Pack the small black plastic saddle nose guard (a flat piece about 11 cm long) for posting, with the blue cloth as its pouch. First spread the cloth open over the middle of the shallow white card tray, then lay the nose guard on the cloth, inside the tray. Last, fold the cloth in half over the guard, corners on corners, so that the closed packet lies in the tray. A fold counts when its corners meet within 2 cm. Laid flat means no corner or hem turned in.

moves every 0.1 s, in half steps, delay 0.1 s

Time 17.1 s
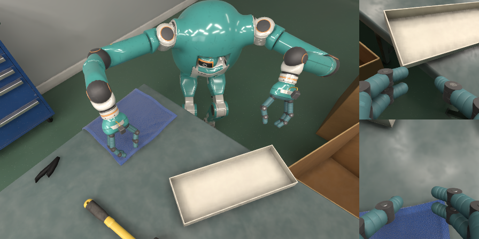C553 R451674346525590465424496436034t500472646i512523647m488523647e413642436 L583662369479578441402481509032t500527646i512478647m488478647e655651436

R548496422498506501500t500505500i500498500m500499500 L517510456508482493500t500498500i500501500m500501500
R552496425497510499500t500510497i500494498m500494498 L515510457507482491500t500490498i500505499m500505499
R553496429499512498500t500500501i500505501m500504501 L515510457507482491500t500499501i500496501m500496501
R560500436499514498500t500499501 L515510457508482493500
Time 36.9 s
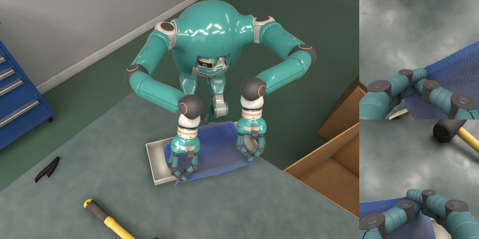C553 R500669318487584447403478489000t500497643i512493642m488509645e460638404 L556668335509586449403520516000t500501644i512502645m488489646e607625414

R514558455509504501500 L514558455508496499500
R514552464506502498500 L508550462
R514544477504502498500 L501544471503500501500
R513534488t500523485 L494532481
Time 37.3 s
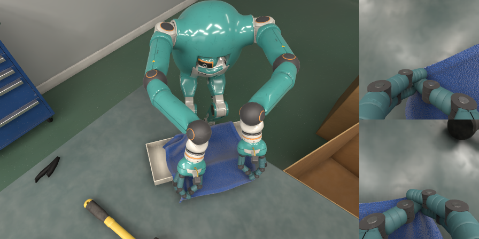C553 R503682308484586452404476489000t500497643i512493642m488510645e476641401 L559681325513588455404522515000t500501644i512502645m488489646e596633412

R511520495 L492522490
R506510500 L495510498500500500500
hold
hold
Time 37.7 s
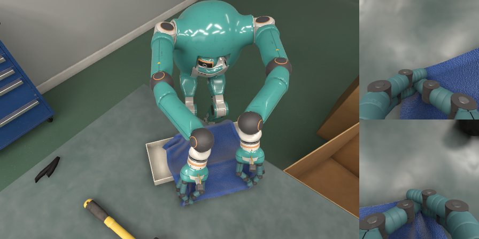C553 R505687307484587453404476489000t500498643i512493642m488510645e481643401 L558686323513589455404522515000t500501644i512502645m488489646e591636412

hold
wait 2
R497486508 L500482506
R492468516497500499500 L499462518498500501500
R485446526 L498444531496500502500
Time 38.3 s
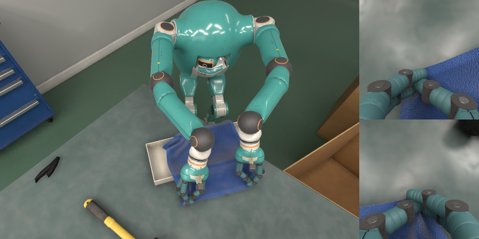C553 R505686308484587453404476489000t500498643i512493642m488510645e479643401 L558685323513589455404522515000t500501644i512502645m488489646e592635412

R482432535497498497500 L497432540496502502500
R481418544494500491500 L492418549495506509500
R477412555492500486500 L487414557493508516500
R477410559491500484500 L488410561492508518500
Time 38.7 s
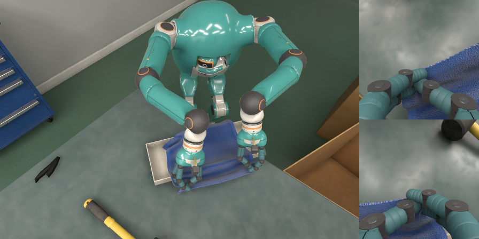C553 R502672315487585450403479490000t500498643i512493642m488510645e465638402 L556670332509587452403520516000t500501644i512502645m488489646e603627413

R477410559493502483500 L486410562492508516500
R478410558493502483500 L486412562492510516500
R479410560493500483500 L486414560492510518500
R479410560493500483500 L486412560492508518500
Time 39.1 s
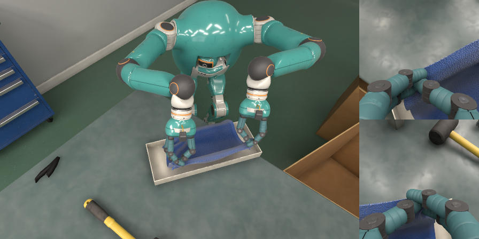C553 R497653328497583444401490491000t500498643i512493642m488510645e449632408 L553651345495584446403508522000t500501644i512502645m488489646e617618418

R478410558493502483500 L486412562492508516500
R479410560491502484500 L484412562493510514500
R480412562490500487500 L484414561493510509500
R480414562491500489500 L482414561494508507500e507458523
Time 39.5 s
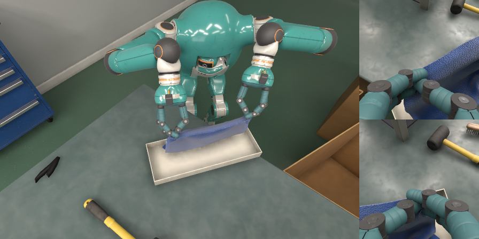C553 R493633341506579439400502492000t500498643i512493642m488510645e438626415 L550631358481579441404498528000t500501644i512502645m488489646e625612423

R480414562490500491500 L483414563494508507500e504454524
R480414562490498491500 L483412563493508505500
R481416564490498491500 L483416563493508505500
R478428567493500492500 L479428569493508505500
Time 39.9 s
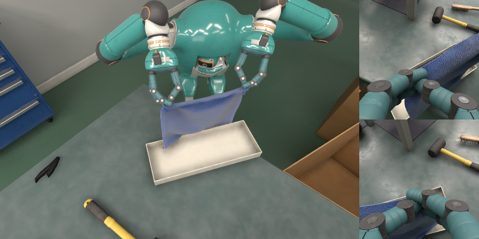C553 R489614354513573433401509491000t500498643i512493642m488510645e432620421 L546612372474574438406495534000t500501644i512502645m488489646e626602428

R477444572493500494500e472474537 L480446573495506504500
R479474571496500495500e459482549 L479476571497504503500
R480506567e457496548 L480506567
R487534547e462510539 L484534545
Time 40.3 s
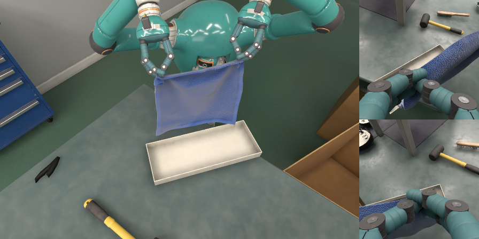C553 R483602371516568429401514491000t500498643i512493642m488510645e423615432 L541601389468571437408493539000t500501644i512502645m488489646e625595432

R493548525 L491548525
R497546510 L497546508
R499534503 L499534503
R500518500 L500520500
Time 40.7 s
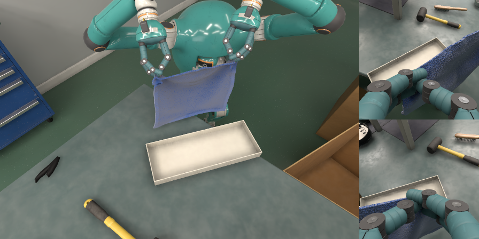C553 R482610377516569429401514491000t500498643i512493642m488510645e418618437 L539609394468571437408493539000t500501644i512502645m488489646e626598432

hold
hold
hold
hold
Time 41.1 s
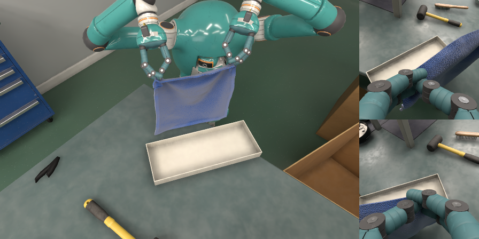C553 R482612377517569429401514491000t500498643i512493642m488510645e417619438 L539611394468571437408493539000t500501644i512502645m488489646e627599431

hold
hold
hold
hold
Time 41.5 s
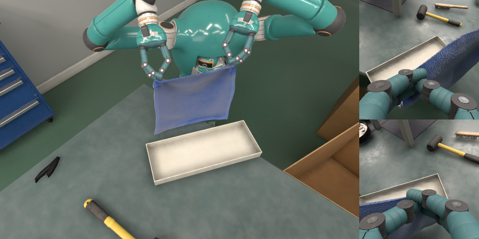C553 R482612377517569429401514491000t500498643i512493642m488510645e417619438 L539611394468571437408493539000t500501644i512502645m488489646e627599431

hold
hold
hold
hold
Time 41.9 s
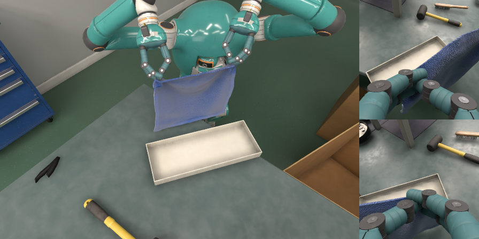C553 R482612377517569429401514491000t500498643i512493642m488510645e417619438 L539611394468571437408493539000t500501644i512502645m488489646e627599431

hold
hold
hold
hold
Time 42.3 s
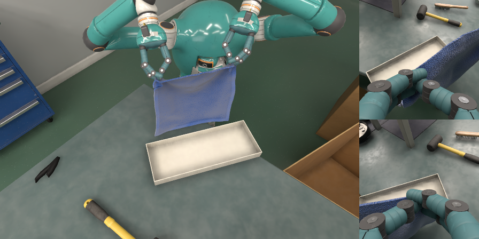C553 R482612377517569429401514491000t500498643i512493642m488510645e417619438 L539611394468571437408493539000t500501644i512502645m488489646e627599431

hold
hold
hold
hold
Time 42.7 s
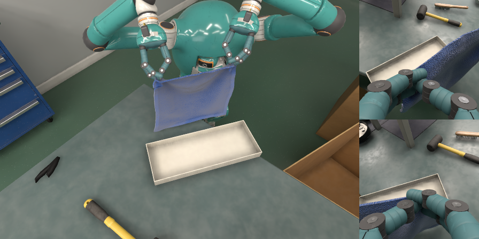C553 R482612377517569429401514491000t500498643i512493642m488510645e417619438 L539611394468571437408493539000t500501644i512502645m488489646e627599431

hold
hold
hold
hold
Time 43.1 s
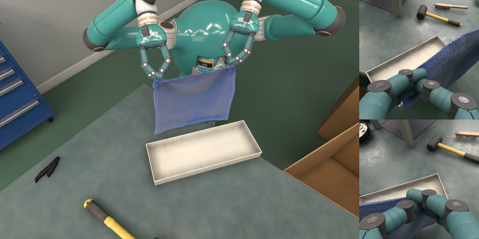C553 R482612377517569429401514491000t500498643i512493642m488510645e417619438 L539611394468571437408493539000t500501644i512502645m488489646e627599431

hold
hold
hold
hold
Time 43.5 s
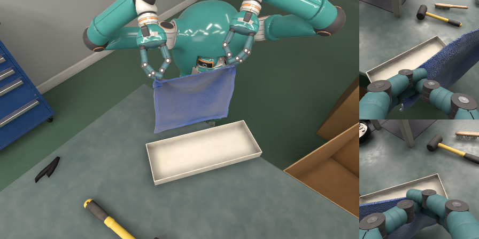C553 R482612377517569429401514491000t500498643i512493642m488510645e417619438 L539611394468571437408493539000t500501644i512502645m488489646e627599431

hold
hold
hold
hold
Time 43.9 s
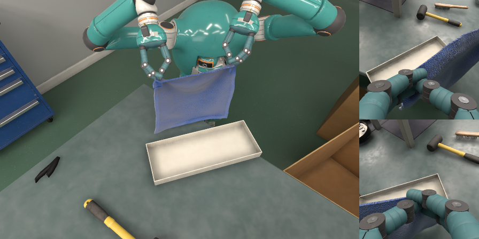C553 R482612377517569429401514491000t500498643i512493642m488510645e417619438 L539611394468571437408493539000t500501644i512502645m488489646e627599431

R503510492 L503512490
R507520480 L507522475
R514520455506498498500 L515524451501498497500
R520518432509496496500 L521522431501496497500
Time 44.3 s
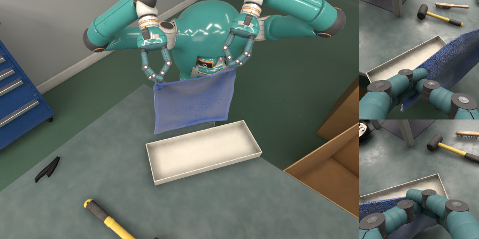C553 R482615375517569429401514491000t500498643i512493642m488510645e417619437 L539614392468571437408493539000t500501644i512502645m488489646e628600430

R523532419511496500500 L523532419503494497500
R524546417509500505500 L525546419505494496500e504526488
R524560421507502508500 L522560422507494495500
R524570426506502510500 L523570424507492495500
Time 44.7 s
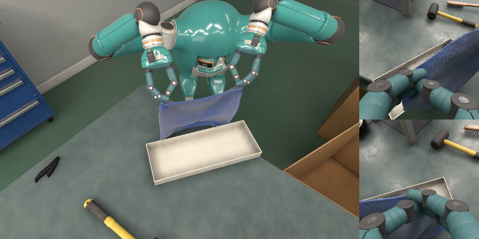C553 R487622358517574435402514490000t500498643i512493642m488510645e425622427 L544621376472573438407495535000t500501644i512502645m488489646e629606428

R522574426505502513500 L522576426507492495500
R523576428504502516500e542520461 L521576429507492495500
R522576433505502517500e544514465 L520574432507490491500
R521574435506500519500e551520462 L517574435507490486500
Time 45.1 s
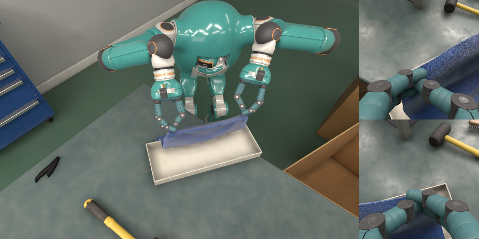C553 R492638342509579439400505492000t500498643i512493642m488510645e434627417 L549637359479578441405497530000t500501644i512502645m488489646e627614423

R520576438506498519500e552522464 L516574438508490482500
R519580440506498521500 L516578439508488477500
R517576441507500523500 L515574442508488477500
R518576443507500523500 L516576444508488477500
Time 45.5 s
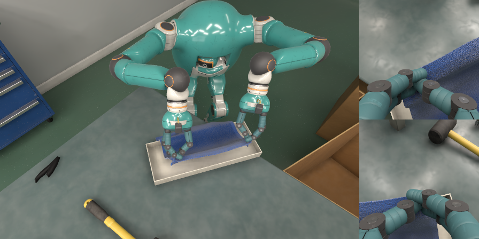C553 R496655329497582443401490491000t500498643i512493642m488510645e446632410 L553654345494583445403508522000t500501644i512502645m488489646e619620418

R520574444508498519500 L516574444509490479500
R519572445507498517500 L516570444508492482500
R514566449506502510500 L516564448507494491500
R513560453507502501500 L515560453506496498500
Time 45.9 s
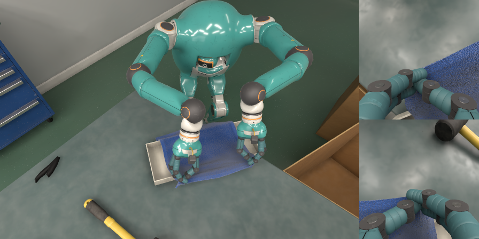C553 R500672316485584448404476489000t500498643i512493642m488510646e462636403 L557670333511586451404522516000t500501644i512502645m488489646e605626413

R515554462506502498500 L509554459504498500500
R515548472504502498500 L502546467504500500500
R512536487502502499500 L495534478
R511522495 L492522490
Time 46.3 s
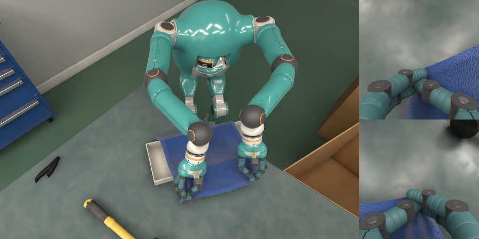C553 R504685308484587453403476489000t500498643i512493642m488510646e478641401 L559683324513589456404522516000t500501644i512502645m488489646e592635412

R506510500 L495510498
hold
hold
hold
